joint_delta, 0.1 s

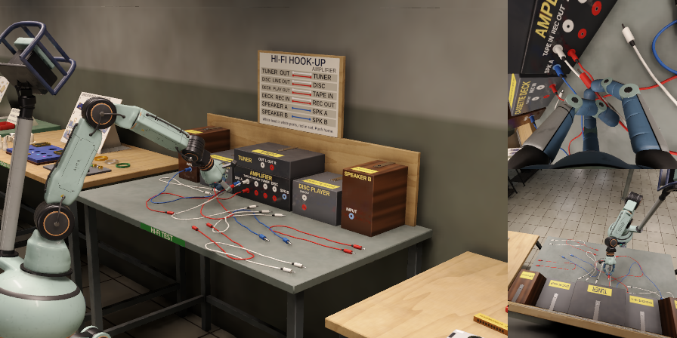R joints 20 8 100 56 28 110, 618 -116 75, 70 11 -71, -70 -11 -70, 14, tips 0 28 102, 9 1 142, -7 -1 141. Torso joints 44. Base. Camera -935 -1950 745, 66 71 -24, 73 -68 0

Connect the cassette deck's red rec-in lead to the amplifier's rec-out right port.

R484556443440439610497i487498493m514500492 B500500500
